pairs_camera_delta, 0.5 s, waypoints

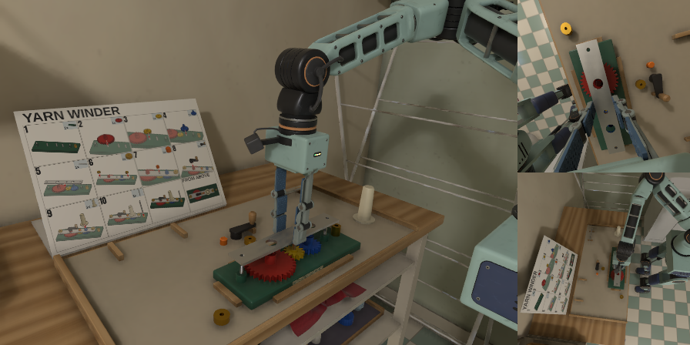R 57 100 668, -4 94 34, -66 -28 70, 39. Base. Camera 416, 4 -94 -34

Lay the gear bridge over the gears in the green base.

position x=+0 y=+4 z=+3 rotation rx=+0.0 ry=+0.1 rz=+0.1 grip=-8 | base forward=+0 left=+0 turn_left=+0.0
